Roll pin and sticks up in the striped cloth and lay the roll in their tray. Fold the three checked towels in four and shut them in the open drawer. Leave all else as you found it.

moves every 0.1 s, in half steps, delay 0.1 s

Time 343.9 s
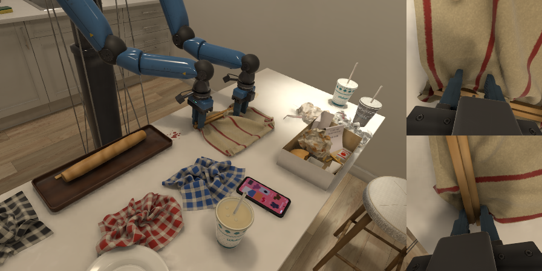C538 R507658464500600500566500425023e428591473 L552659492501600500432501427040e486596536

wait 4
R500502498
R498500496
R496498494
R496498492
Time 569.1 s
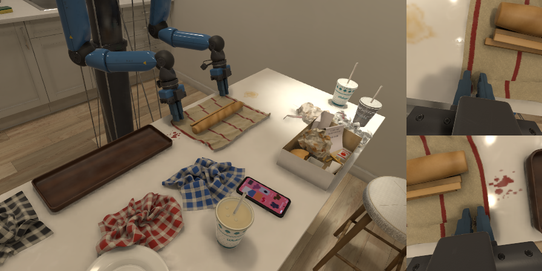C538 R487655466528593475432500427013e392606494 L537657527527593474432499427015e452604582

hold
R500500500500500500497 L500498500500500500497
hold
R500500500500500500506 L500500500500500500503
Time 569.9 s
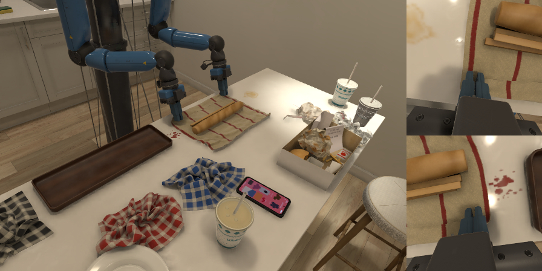C538 R487655466528593475432500427009e392606494 L537657527527593474432499427008e452604582

hold
hold
hold
R500498500500500500497 L500498500500500500497
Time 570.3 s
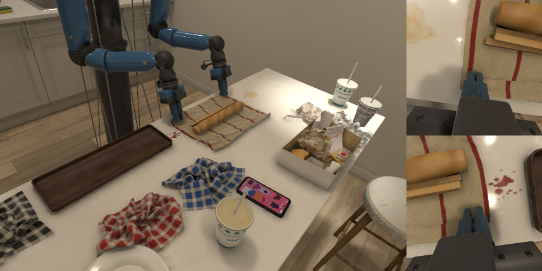C538 R487655466528593475432501427003e392606494 L537657527527593474432499427002e452604582

hold
hold
R498500500500500500506 L500500500500500500506
hold
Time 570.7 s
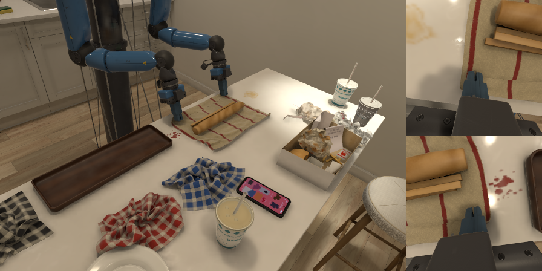C538 R487655466528593475432500427002e392606494 L537657527527593474432499427002e452604582

R500500500
hold
hold
hold
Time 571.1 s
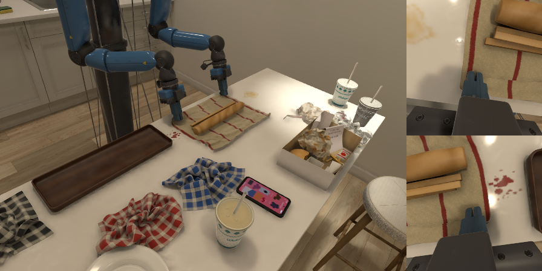C538 R487655466528593475432501427003e392606494 L537657527527593474432499427002e452604582

hold
R496496502 L502494500
R494492504 L502490500
R490490505 L502484500
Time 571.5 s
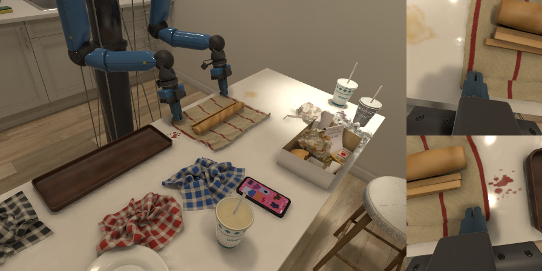C538 R487654466528593475432501427003e392606494 L538656527527593474432499427002e452604582

R488486505 L504480498
R490484505 L506476498
R492482504 L504476498
R494482502 L504478498
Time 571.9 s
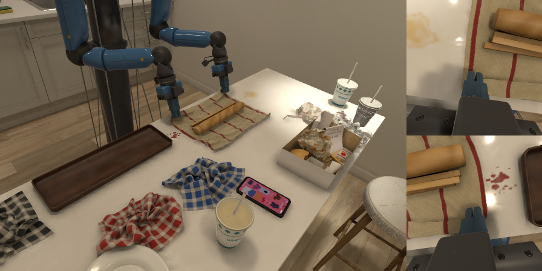C538 R484651467528593475432501427003e390605495 L539651526527593474432499427002e453604581

R496482498 L504478498
R496480496 L506478498
R498480496 L506478498
R500478496 L504478498
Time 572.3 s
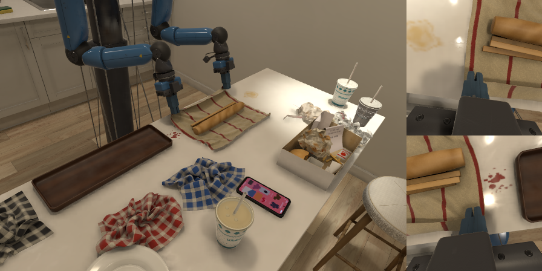C538 R484647467528593475432501427003e390605495 L540646526527593474432499427002e455605580

R500478494 L504480500
R502482494 L504482500
R502488494 L502486500
R500492496498500500500
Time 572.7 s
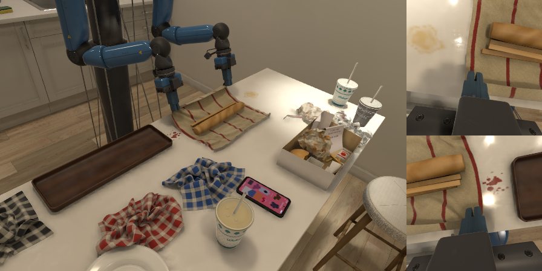C538 R484643466528593475432501427003e391606494 L540642526527593474432499427002e456605579

hold
hold
hold
R500500500
hold
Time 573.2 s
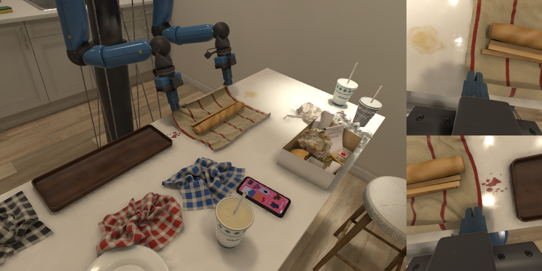C538 R484642465528593474432500427003e391606494 L540642526527593474432499427002e456605579

R502498498 L502498498
R506492496502500502500 L506492496502500500500
R509488489 L512488491504500502500
R513484483502500504500 L517484485504500504500
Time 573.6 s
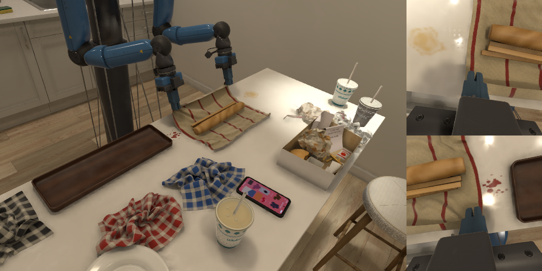C538 R485641464527593475432500427003e393606494 L542641525527593475432500427002e459605578

R517480481504500504500 L519482483504500504500
R519482481504500506500 L521482483504500504500
R521486479502500506500 L523486481504500504500
R521492479502500504500 L523490481504500504500
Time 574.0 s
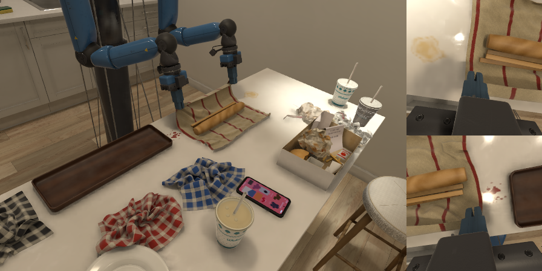C538 R489637460524595478432500427003e401605492 L546637520524595478432500427002e467606573

R519496479504500504500 L521496481504500504500
R519498479504500506500 L521498481504500504500
R521500477504500506500 L523500481504500506500
R523502477504500506500 L525502481504500506500
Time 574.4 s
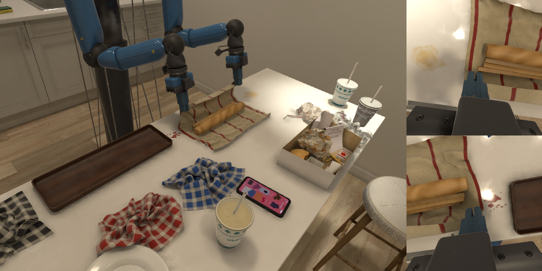C538 R493637456521596481432500427003e407605490 L550637517521596480432500427002e473605569

R523502477504500506500 L525502479506500506500
R523502477504500506500 L525502479506500506500
R521502479506500506500 L523502481506500504500
R519504481506500506500 L521504481506500504500
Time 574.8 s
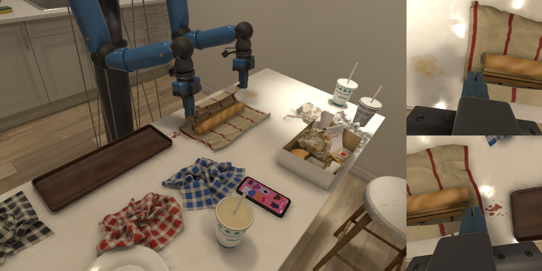C538 R499638450516598486432501427003e417602485 L556638511516598485432500427002e483603562

R519506481504500506500 L521506481506500506500
R519510481504500508500 L519510483506500508500
R519516481506500508500 L519516485506500508500
R517520483506500508500 L519520485506500508500
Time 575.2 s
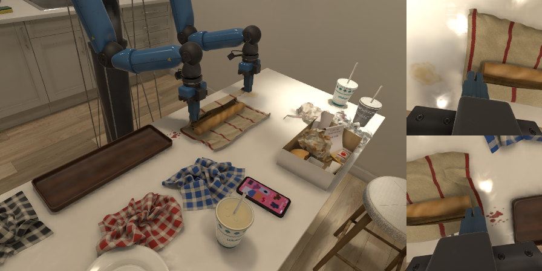C538 R504640446511599490432500427003e425599481 L561640507510599490432499427002e491601557

R515520485506500508500 L517520485506500506500
R511518487504500506500 L511516489506500504500
R506512492 L508510494
hold
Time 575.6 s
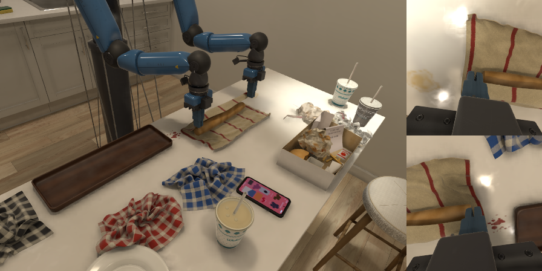C538 R507644444507600494432500427003e430597479 L564644504506600494432500427002e495599553

R498500500500500500500 L500500502500500500500
L498500502
hold
hold
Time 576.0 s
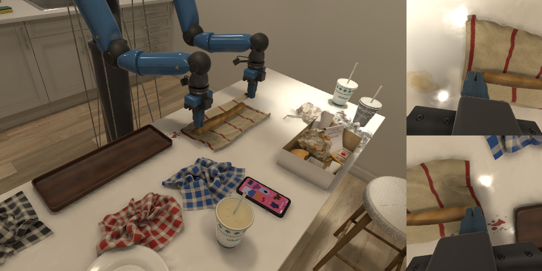C538 R506644444507600494432500427003e430597478 L564644505506600493432499427002e495599553

R502502498500500502500 L502502500502500500500
R504504496502500502500 L504504498502500502500
R504508494502500504500 L508506494502500502500
R504512492502500504500 L508508494504500502500
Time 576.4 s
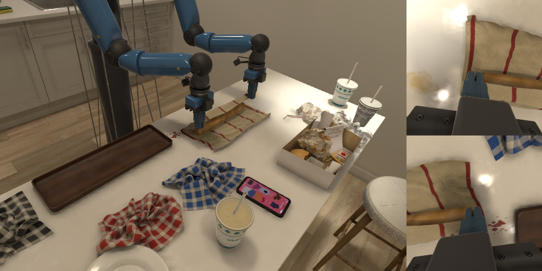C538 R507645443505600495432500427003e432596477 L564645504505600495432499426002e497598552

R506510492504500504500 L508512494504500504500
R506512492504500504500 L508512494504500504500
R504512494502500504500 L506510496504500504500
R504512496502498504500 L504512498504500504500
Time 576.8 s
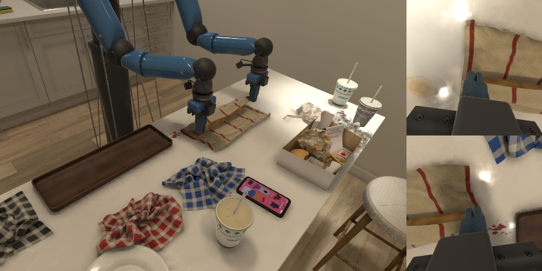C538 R509648441502600498432500427003e435594475 L566648502502600498432499426002e500596550

R502514496504498504500 L504512498504500504500
R500514498504500506500 L502512498504500504500
R500514498504500506500 L502514500504502504500
R500514498504500506500 L502514500504502506500
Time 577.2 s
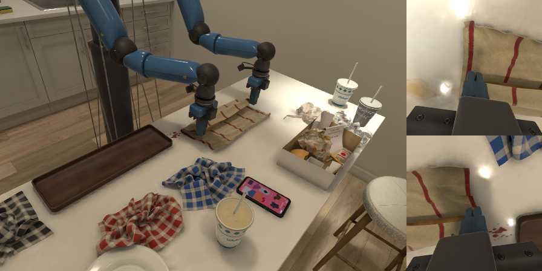C538 R509651441499600502432500427003e438592473 L566651502498600501432499427002e503594548

R500514498504500506500 L502514500506500506500
R500516500504500506500 L500514502506500506500
R498514500504500504500 L500512502504500504500
R498508500502500504500 L500508502502500502500
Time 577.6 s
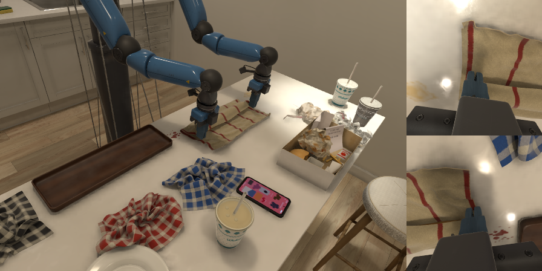C538 R510654440495600506432501427003e440590472 L567654502494600505432499427002e505592546

L500504502
hold
hold
hold
R496504500500500502500 L500502500502500502500
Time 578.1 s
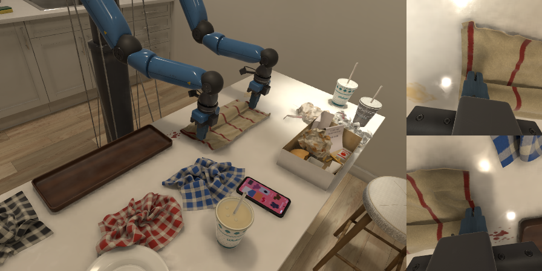C538 R509655440494600506432500427003e441589471 L567655502493600505432499427002e506592545

R496508500502500504500 L498504500504500504500
R494510498504500504500 L498506502504500504500
R492510498506500506500 L496508502506500506500
R492508500506500508500 L496508502506500506500
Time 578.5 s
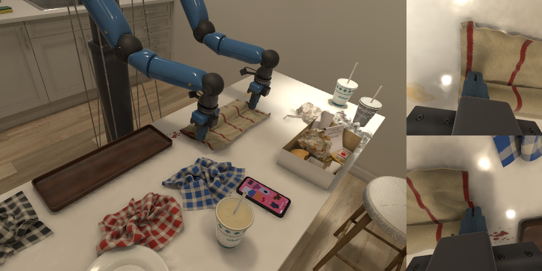C538 R509656440492599509432501427003e443588470 L566656502491599507432499426002e508590544

R492506502504498508500 L496506504506500506500
R492506504504498506500 L494504506506500506500
R490506507504500506500 L494502508506502506500
R488504509504500506500 L492502508506502506500
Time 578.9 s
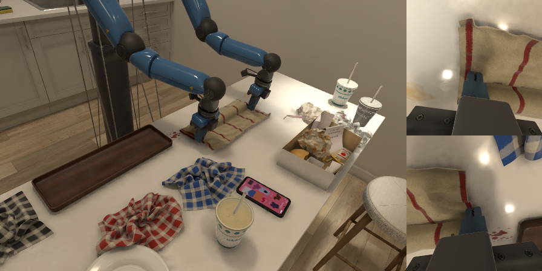C538 R508658441487598513432501427003e445586468 L565658502486598512432499426002e510588542

R488502509504500506500 L491500511506500504500
R488500509504500506500 L491500511504500504500
R488500509504498506500 L491500511504500504500
R490500507 L493498510504500504500
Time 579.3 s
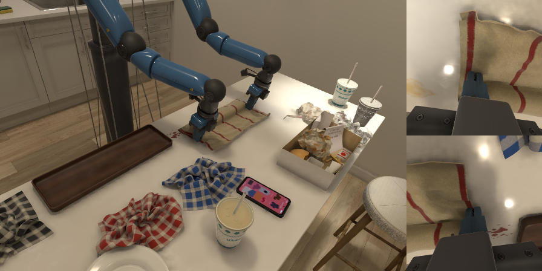C538 R506658443483597517432501427003e445585468 L563658504482597515432499426002e510588542

R492500504502500502500 L494500508
R494500504500500502500
hold
L500498502
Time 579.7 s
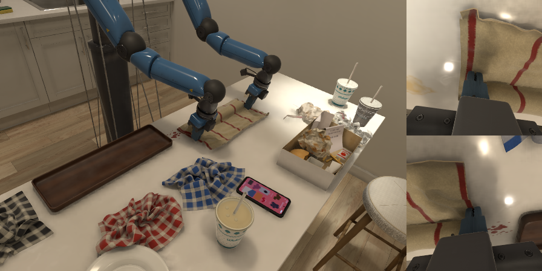C538 R505658444482597518432501427003e445585468 L562658505481597517432499426002e510588542

hold
hold
hold
hold
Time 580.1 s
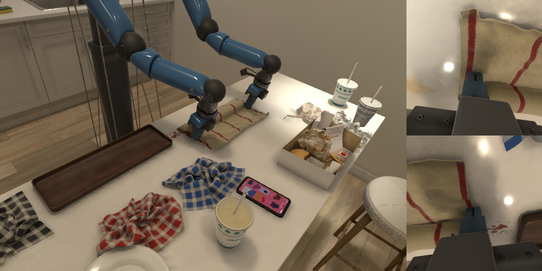C538 R505658444482597518432500427003e445585468 L562658505481597517432499426002e510588542

hold
hold
hold
hold
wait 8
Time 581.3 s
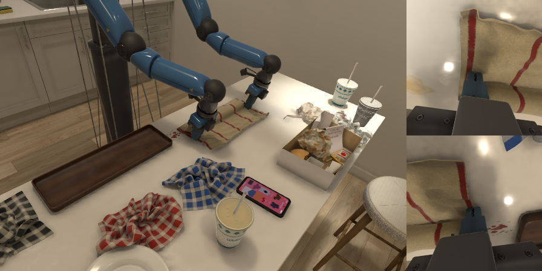C538 R505658444482597518432500427003e445585468 L562658505481597517432499426002e510588542

hold
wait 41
R496500498500500500514 L502500504500500500515
R496500496500500500509 L502500504500500500510
R496500496 L502498506
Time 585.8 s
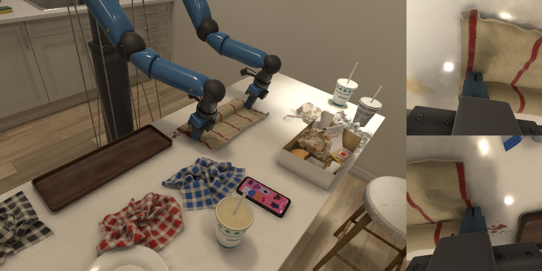C538 R504658443482597518431501427003e445586468 L562658505480597516433499426002e510588542

R494500496 L504498506
hold
hold
hold
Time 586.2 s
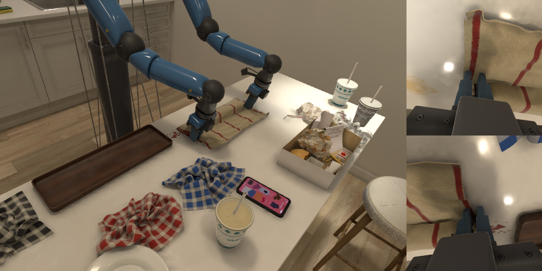C538 R504658443482597518432500427012e444586468 L563658506481597517432499426012e510588542

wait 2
R502488498 L504486500500500498500
R504476494498500498505 L510472497498500496505
R505464488496500496500 L516458495496500494500
R505458486496498494538 L516452495494502494528
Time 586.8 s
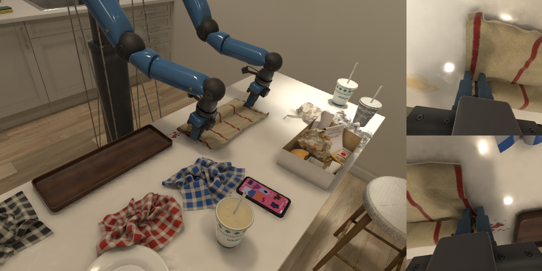C538 R504655442483597517432500427012e444586468 L565654505483597516432500426012e510589542

R503464488496494494500 L510458495489510489500
R500474492498490494500 L504466496487518485500
R498482492500484492500 L498472496487522483500
R494486492499480490500 L496474494485524481500
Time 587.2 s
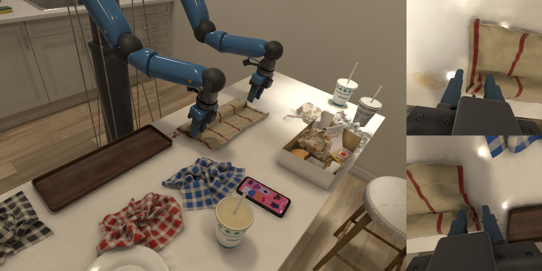C538 R505648439487598513436502423043e442588469 L567645504493599508426500433040e505593546

R492488492499478488500 L494476494485524481500
R491488490499476488500 L492478494485522481500
R489490491499476490500 L490480495485522483500
R489492491499478490500 L488480493485524483500
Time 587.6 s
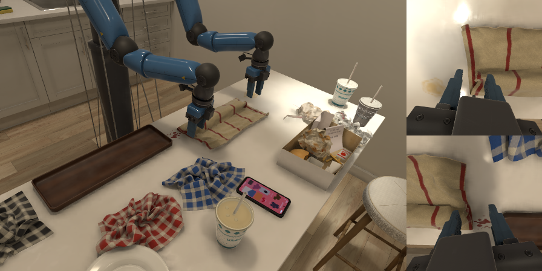C538 R503645437493599511451506413050e437591470 L565640503508600497415505447040e496598552

R489492489499478488500 L488482493485522481500
R487492489497478488500 L488484493485522481500
R487494491497478490500 L485484491485522481500
R487494491499476490500 L483486491487522481540
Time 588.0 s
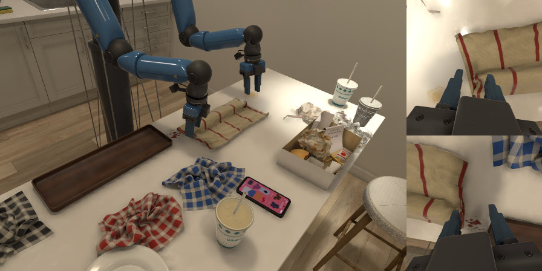C538 R501643435500600510467509406050e432594471 L563636501521596483409513461040e488602558

R487494489499476490500 L485488491491520478500
R487498491499478490500 L485486491495518474500
R489498489499478488500 L483486489496516470500
R489498489499476488540 L479486487496516470500
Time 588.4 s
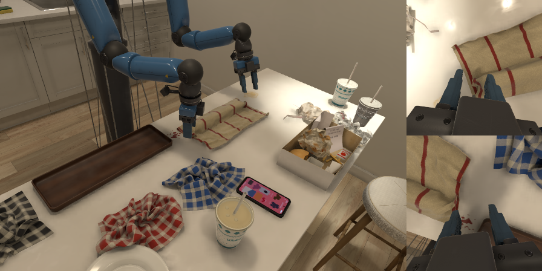C538 R498643433506599510485511402050e428596471 L559633499534590473407528474051e479604564

R490498493499476490540 L475486487496516472500
R490498493499478490540 L475486487496514472500
R490500493501478490536 L473486485496514470500
R490500493501476490500 L471486482494516470500
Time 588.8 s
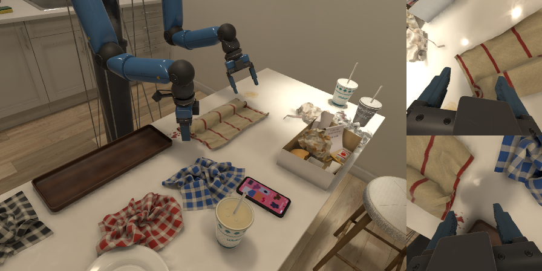C538 R496642431513599511504511401080e425597471 L554630496550580466413547484080e469606571

R489500491501476490500 L471488482494516470500
R490500493501478490500 L471488482496516472500
R490500493499478490500 L469488480496516472500
R492502492499478490500 L471488480496516470500
